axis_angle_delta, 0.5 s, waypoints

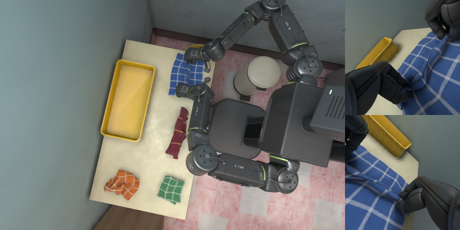R 510 -221 13, 1 0 -100, 100 -1 1, 0, tips 12 29 106, 18 42 105, 3 41 106, -11 39 102, -23 40 92. L 505 -64 12, 0 -1 -100, -99 12 0, 9, tips 12 -17 105, 18 -37 103, 3 -41 105, -11 -38 102, -23 -39 92. Base. Camera 499 146 995, 2 -7 -100, -96 -27 0

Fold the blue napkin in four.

right position: 0.0 -0.1 -0.6; rotation: -0.24 0.31 0.92 0.9; gripper: 0.0; thumb: 0.5 3.3 -1.6; index: -0.2 -1.8 -0.9; middle: 0.1 -1.0 -0.5; ring: 0.0 0.0 0.0; little: 0.1 0.1 0.0
left position: 0.1 0.0 -0.5; rotation: 0.33 -0.64 -0.69 0.4; gripper: 0.0; thumb: 0.4 -3.7 -1.4; index: -0.2 1.3 -0.7; middle: 0.1 0.6 -0.4; ring: 0.0 0.0 0.0; little: 0.0 0.0 0.0
base: 0.0 0.0 0.0
